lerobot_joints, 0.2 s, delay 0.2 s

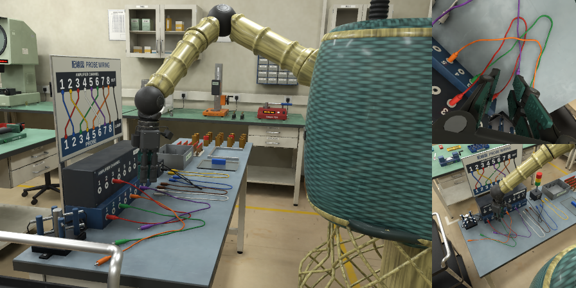R joints 120 20 48 111 -72 -51 40, 664 4 156, 4 3 -100, -58 82 1, 26. Torso joints 686. Base. Camera 256 945 492, 19 -95 -22, -98 -21 3
{"j1.pos": 119.7, "j2.pos": 20.0, "j3.pos": 48.2, "j4.pos": 111.2, "j5.pos": -72.4, "j6.pos": -51.4, "j7.pos": 40.2, "grip.pos": 24, "t1.pos": 686.3, "forward.pos": 0.0, "left.pos": 0.0, "turn_left.pos": 0.0}

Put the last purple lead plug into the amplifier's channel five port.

{"j1.pos": 116.3, "j2.pos": 16.6, "j3.pos": 49.2, "j4.pos": 111.9, "j5.pos": -76.4, "j6.pos": -49.3, "j7.pos": 35.5, "grip.pos": 24, "t1.pos": 685.8, "forward.pos": 0.0, "left.pos": 0.0, "turn_left.pos": 0.0}
